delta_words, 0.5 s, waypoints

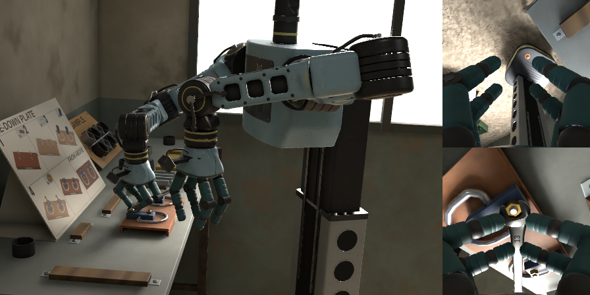R -186 511 1372, 6 99 10, -78 -2 63, 18, tips 19 -18 108, 19 16 108, -19 11 109, -19 -9 109. L -26 375 987, 1 100 -1, -70 1 72, 33, tips 19 25 131, 19 -25 131, -19 -25 131, -19 25 131. Base. Camera 546, 1 24 97, 100 -4 0

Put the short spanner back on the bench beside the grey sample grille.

R right 7 up 19 away 17 ccw 1 close 15t500510493i500486491m500482481r500515487 L right 0 open 1t500500500i500500500m500499500r500500500 B500500500
